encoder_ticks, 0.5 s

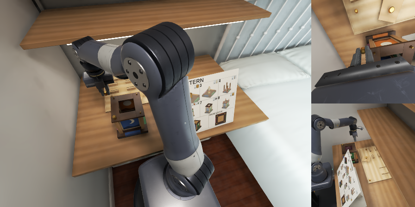R joints -31 29 74 0 74 29, 475 249 194, 4 3 -100, 3 -100 -2, 15. Torso joints 388. Base. Camera 12 134 655, 58 -17 -80, -28 -96 0
1697,2381,2893,2048,2885,2381,15,388,0,0,2048

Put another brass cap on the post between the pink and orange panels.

1713,2322,2928,2048,2941,2378,0,388,0,0,2048
